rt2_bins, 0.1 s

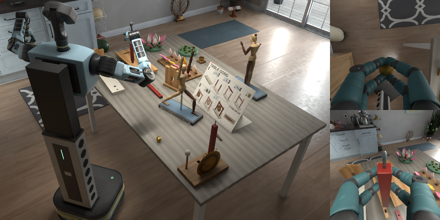R 652 -120 379, 79 46 -41, 50 -86 0, 17, tips 19 -17 130, 19 16 130, -19 16 130, -19 -17 130. L 496 631 273, 10 12 -99, 74 -68 -1, 0, tips 19 8 129, 19 -5 130, -19 -4 129, -19 8 130. Base. Camera -1145 -924 1266, 75 23 -62, 30 -95 1

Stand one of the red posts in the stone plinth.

0 132 145 120 128 128 134 251 128 128 128 128 128 128 128 128 128 128 128 128 128 128 128 128 128 128 255 128 128 128 128 128 128 128 128 128 128 128 128 128 128 128
